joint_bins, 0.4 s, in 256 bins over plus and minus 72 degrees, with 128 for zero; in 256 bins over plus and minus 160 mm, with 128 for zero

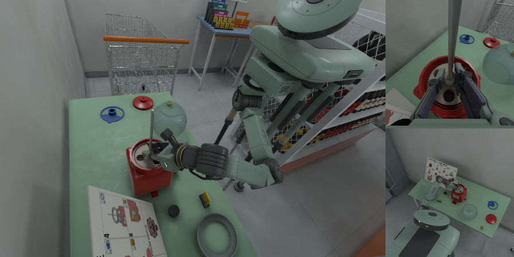R joints -76 76 56 95 67 85 37, 744 146 976, 40 -68 -62, -85 -53 2, 20. Torso joints 582. Base. Camera 847 467 1462, -42 -56 -72, -89 41 21

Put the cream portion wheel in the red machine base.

128 128 128 128 128 128 128 80 128 128 128 128
